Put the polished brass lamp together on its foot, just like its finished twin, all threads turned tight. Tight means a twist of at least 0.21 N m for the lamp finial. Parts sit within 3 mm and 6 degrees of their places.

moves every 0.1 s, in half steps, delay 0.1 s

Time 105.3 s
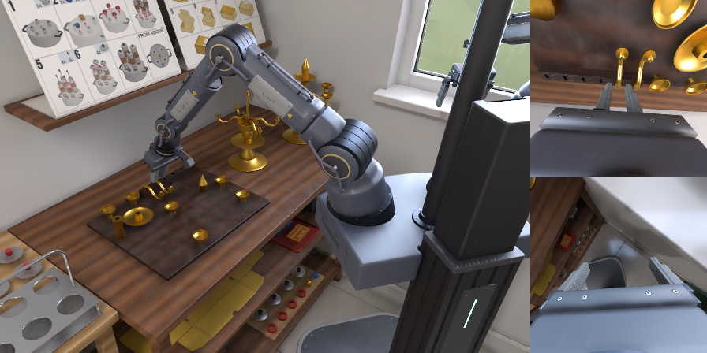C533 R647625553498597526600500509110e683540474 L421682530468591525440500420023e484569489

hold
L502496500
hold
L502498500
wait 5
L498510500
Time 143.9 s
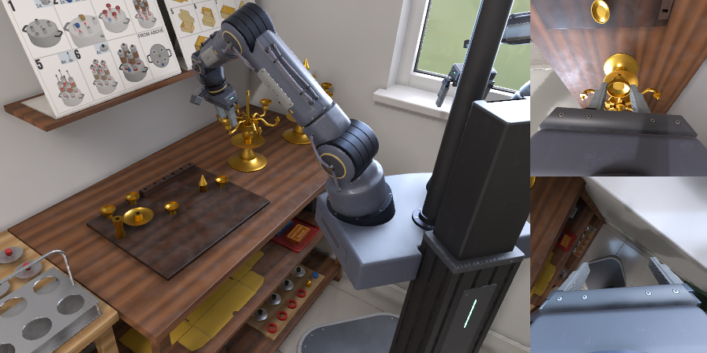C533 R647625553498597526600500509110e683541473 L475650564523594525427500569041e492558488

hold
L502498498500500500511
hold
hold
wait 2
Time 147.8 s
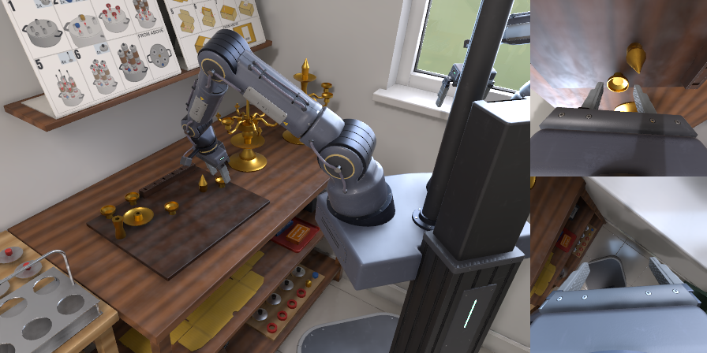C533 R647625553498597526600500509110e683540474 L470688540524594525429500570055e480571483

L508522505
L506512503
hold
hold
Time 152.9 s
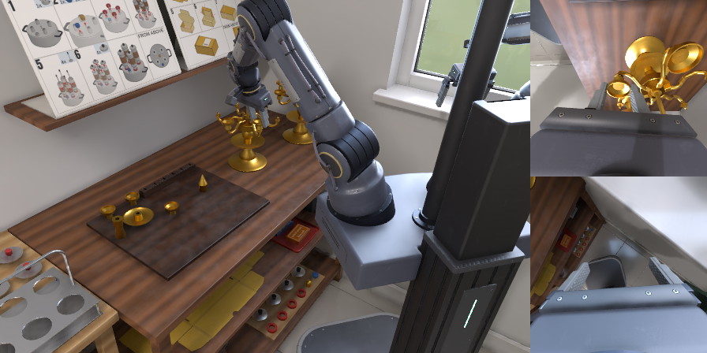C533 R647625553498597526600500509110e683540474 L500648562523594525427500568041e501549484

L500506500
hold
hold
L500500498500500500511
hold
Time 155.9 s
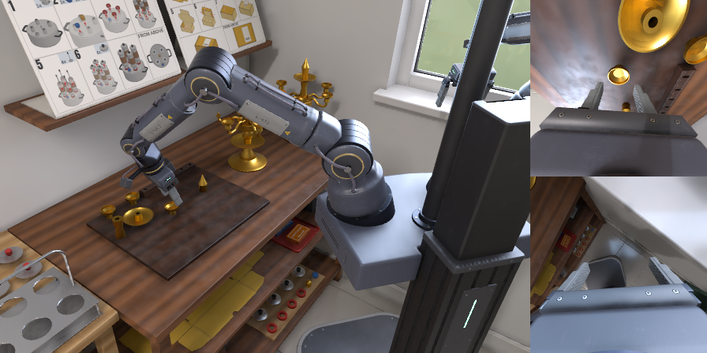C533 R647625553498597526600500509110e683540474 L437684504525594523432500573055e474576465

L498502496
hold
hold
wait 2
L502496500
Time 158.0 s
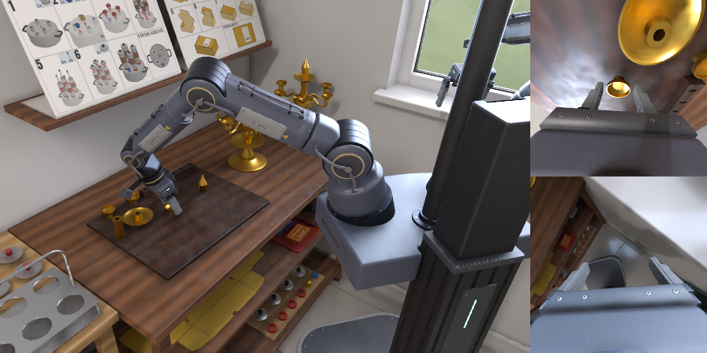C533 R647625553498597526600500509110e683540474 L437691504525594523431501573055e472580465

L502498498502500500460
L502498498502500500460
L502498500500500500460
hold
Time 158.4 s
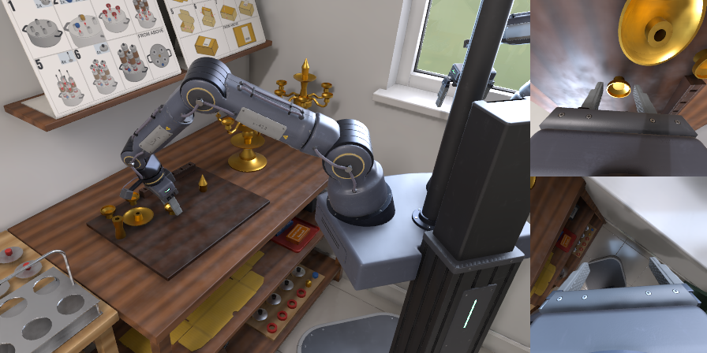C533 R647625553498597526600500509110e683540474 L437691504525594524431500573049e472580465

L500498500500500502460
L500498498500500502490
L502498498500500500490
L502498498500500500490
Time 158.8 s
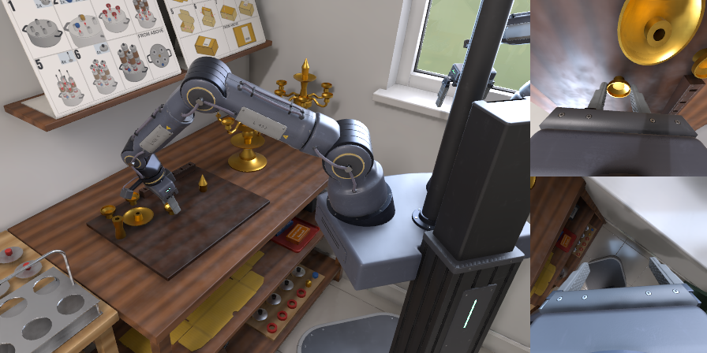C533 R647625553498597526600500509110e683540474 L437691504525594524431500573041e472580465

hold
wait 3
L502480500
L504460504500498500500
L508430519500492500500
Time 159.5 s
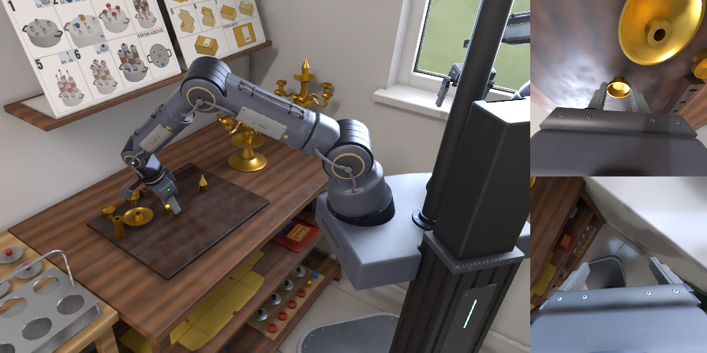C533 R647625553498597526600500509110e683540474 L437690504525594524431500572041e473579465

L515408534500484500500
L521394550500476500500
L526400561500470498500
L531406575500464498500
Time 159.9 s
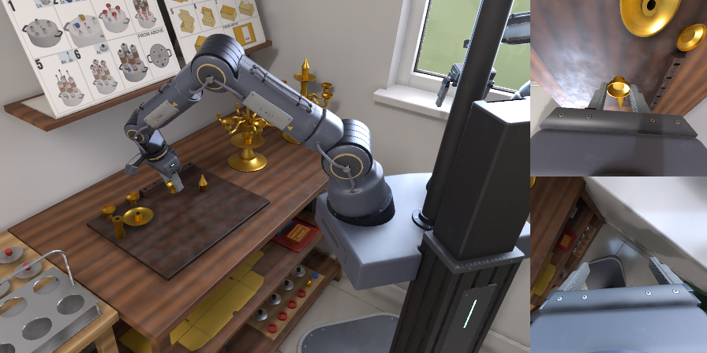C533 R647625553498597526600500509110e683540474 L440672511522594526423500564041e480567466

L534418582500460500500
L535426592500456500500
L539434596500452500500
L541446598500450500500
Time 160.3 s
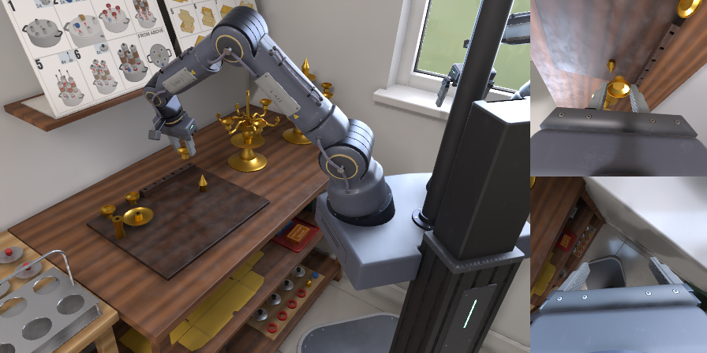C533 R647625553498597526600500509110e683540474 L446654529513594531408500539041e490555471

L540454602500448500500
L540462604500448498500
L542466607502446498500
L542470607502446500500
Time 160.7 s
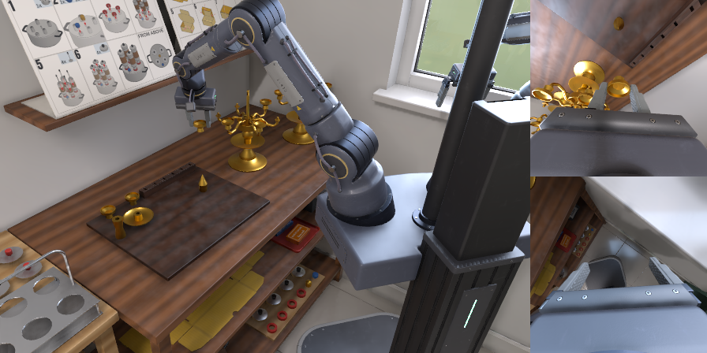C533 R647625553498597526600500509110e683540474 L455644551501594534400500502041e498550479

L544472609500444500500
L544478609500444500500
L544482609500444500500
L546488609500442500500
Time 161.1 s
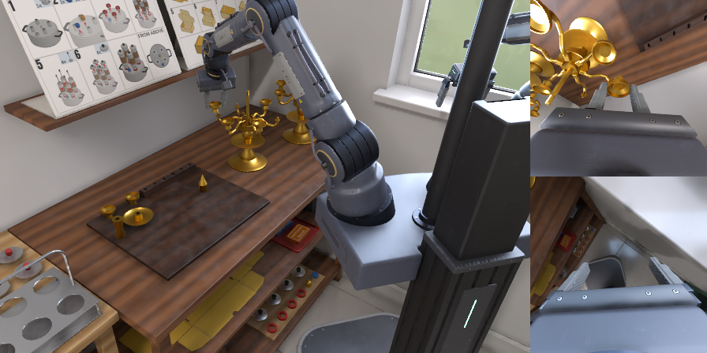C533 R647625554498597526600500509110e683540474 L465638578486594531409500458041e508551499

L546496607500442500500
L544510601502446500500
L538522588502454500500
L528528563502466500500
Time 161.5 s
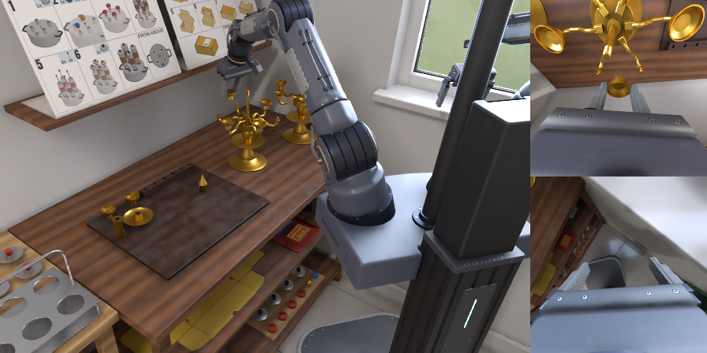C533 R647625554498597526600500509110e683541473 L474639600475594522433500425041e519561521

L517526536502480500500
L505514513502490500500
hold
hold
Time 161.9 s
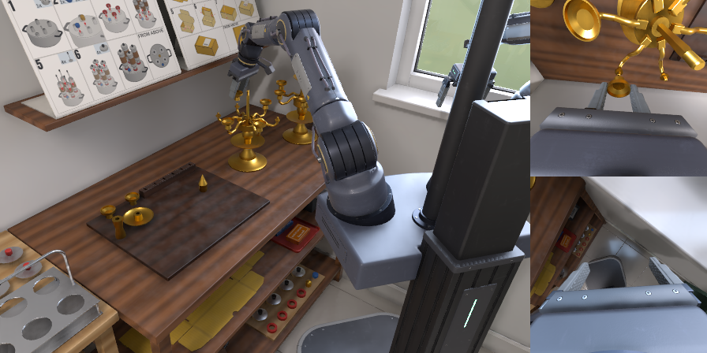C533 R647625554498597526600500509110e683541473 L477644608472594519444500417041e522566526

hold
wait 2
L498498496
hold
L498498496
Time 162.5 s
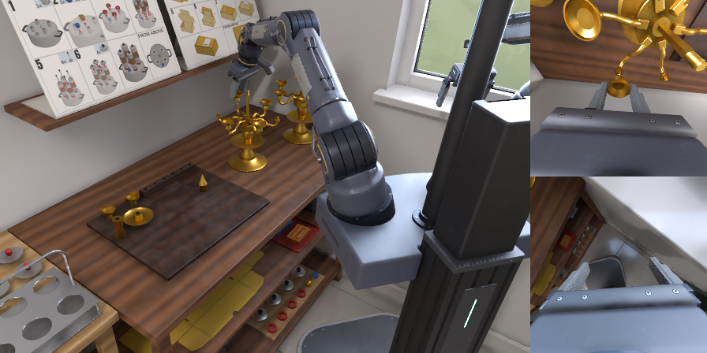C533 R647625554498597526600500509110e683541473 L477644607472594519444501417041e522566526

hold
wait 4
L500508500
L502518502
L502522502
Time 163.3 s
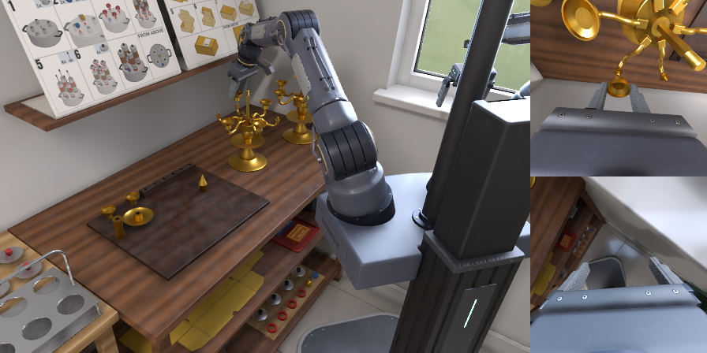C533 R647625553498597526600500509110e683541473 L477645607472594519444501417041e522567527

L502518500
L500514498
L500512498
hold
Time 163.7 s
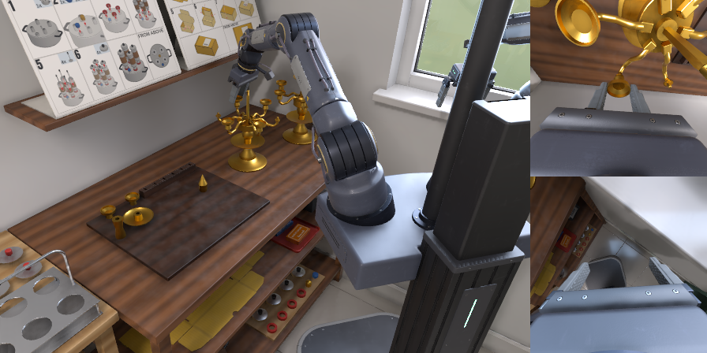C533 R647625554498597526600500509110e683541473 L477649608472594519444501417041e521569528

L500500498
L500500498
hold
hold
L500500498500500500511
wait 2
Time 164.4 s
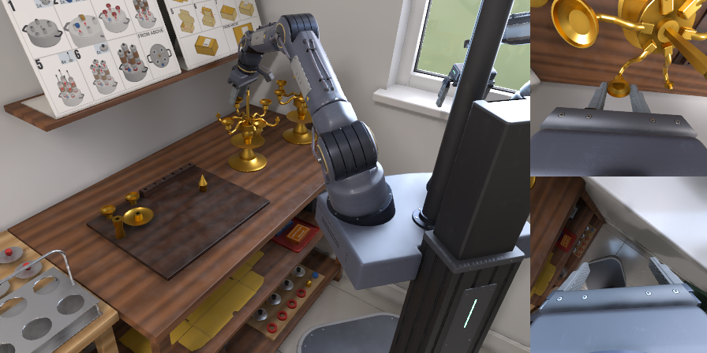C533 R647625554498597526600500509110e683541473 L477650608472594519444501417041e521569528

hold
hold
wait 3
L505484494
L505468488502500500500
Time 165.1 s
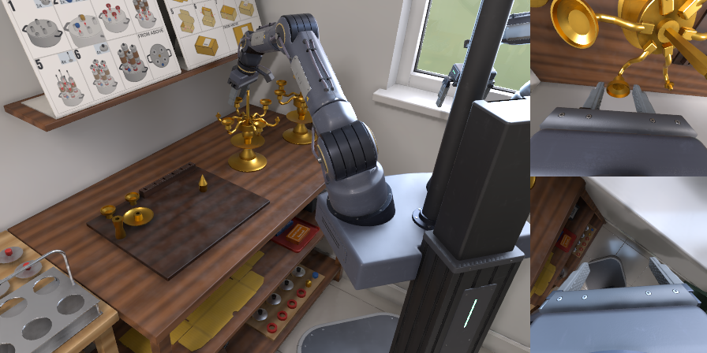C533 R647625554498597526600500509110e683541473 L477650608472594519444501417052e522568527

L492458475
L476460459500502500500
L454468435
L438484418500502500503
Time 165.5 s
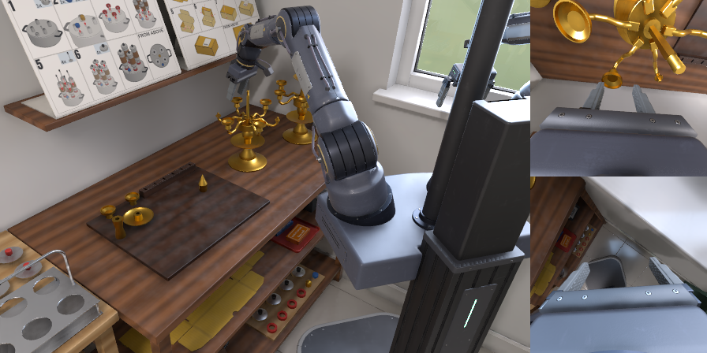C533 R647625554498597526600500509110e683541473 L475642603472594520444501417052e521563522

L427500404500502500500
L427510402500502500500
L431518407500502500500
L431524407500502500500
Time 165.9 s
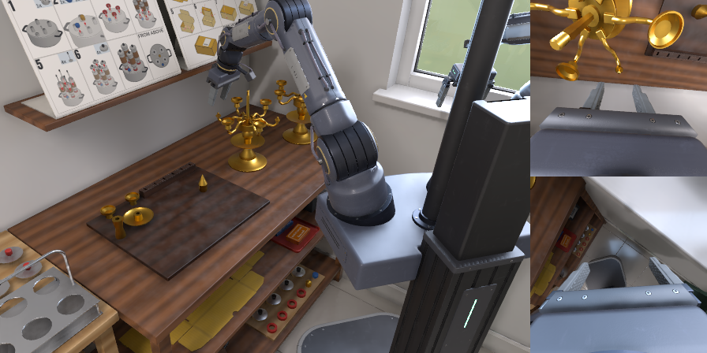C533 R647625553498597526600500509110e683541473 L459642582472594521442501418055e512554508

L429528407
L431530409500502500500
L433532409
L433534407498502502500
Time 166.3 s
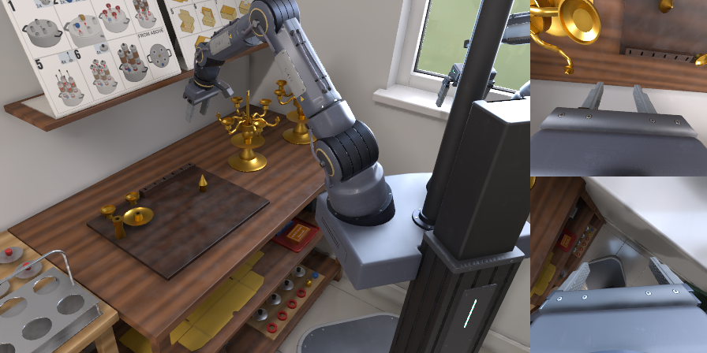C533 R647625553498597526600500509110e683541473 L446648565473594521441501419055e505554500

L434534411
L434536413500502500500
L432538411
L433540409500502500500
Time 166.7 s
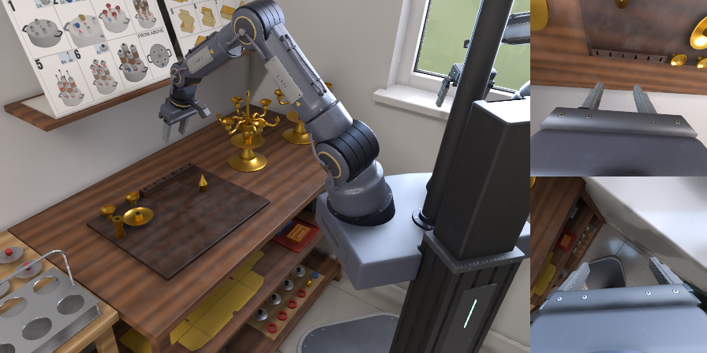C533 R647625554498597526600500509110e683541474 L429657543473594521440501420055e494557490

L436540413
L434540413500502500500
L433542409500502500500
L434544411500502502500
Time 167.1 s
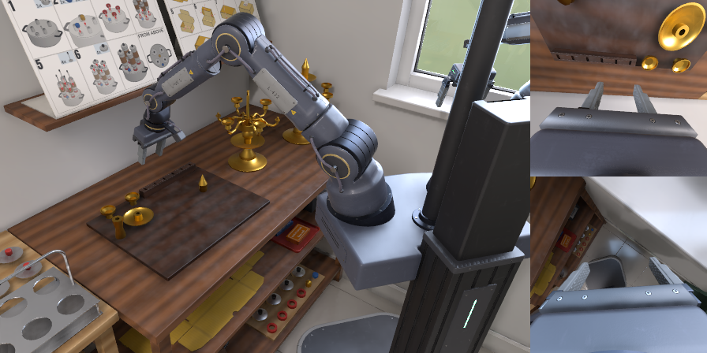C533 R647625554498597526600500509110e683540474 L416665527473594521439501421055e486563484

L438548416500502502500
L438550416500502500500
L442554418500502500500
L449552429
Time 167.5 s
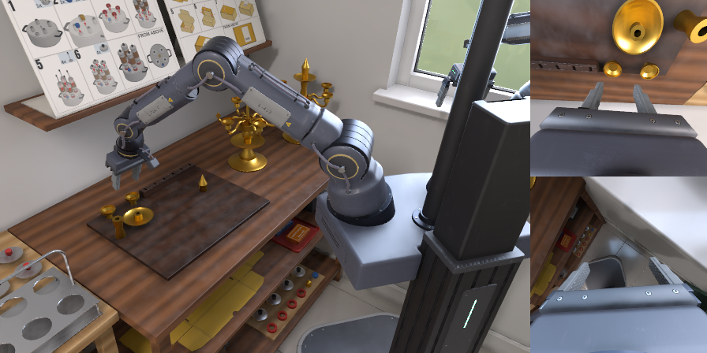C533 R647625553498597526600500509110e683540474 L402676508474594521438500422055e476574474

L465542450
L479528470
L491510487
hold
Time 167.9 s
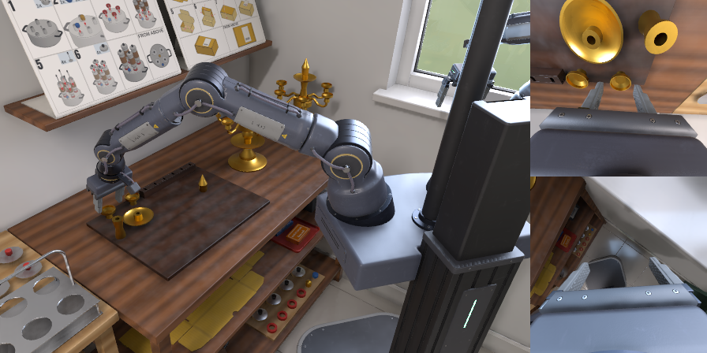C533 R647625553498597526600500509110e683540474 L393686496474594522437500422055e470585469

hold
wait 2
L504498500
L506496501
L504496500
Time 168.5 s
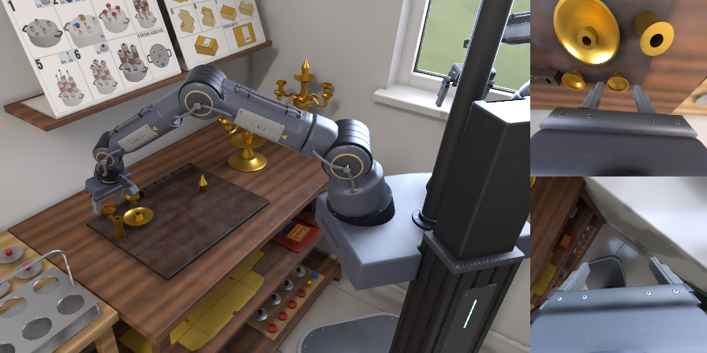C533 R647625553498597526600500509110e683540474 L393686496474594522437500422055e470585469

L502496500
hold
hold
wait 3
L500508502500502500500
